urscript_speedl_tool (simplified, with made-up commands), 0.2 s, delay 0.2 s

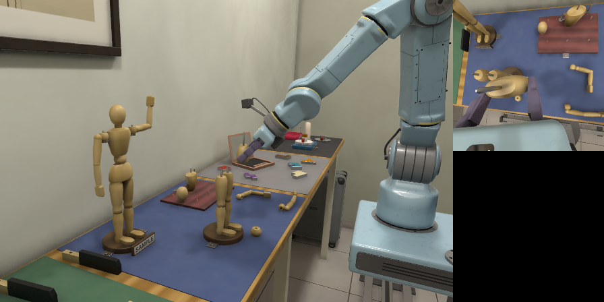R 57 207 841, -68 72 15, 21 0 98, 60. Base. Camera 1223, 0 24 97, 100 -2 0

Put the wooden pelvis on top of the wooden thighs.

speedl(in_tool([-0.001, -0.132, -0.020, -0.29, 0.04, 0.29]), a=5)
rq_move(76)
set_base([0.000, 0.000, 0.00])
